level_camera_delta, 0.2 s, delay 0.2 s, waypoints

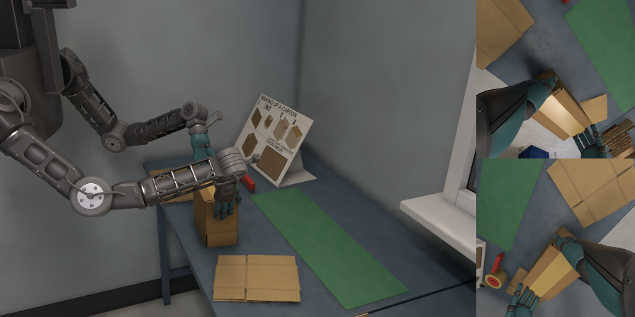R -46 639 1238, -28 20 94, 8 98 -18, 31, tips 55 104 75, 27 145 95, 4 155 99, -18 145 97. L -81 641 1341, 28 18 -94, 4 -98 -18, 31, tips 55 -104 75, 27 -144 97, 5 -154 101, -18 -144 98. Base. Camera 1652, 0 41 91, 100 -1 0

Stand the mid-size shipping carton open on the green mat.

R498498501503500501498t501500500i500498501m501497504r500500500 L498498497499500498499t500500501i500500500m500502502r500499498 B500500500
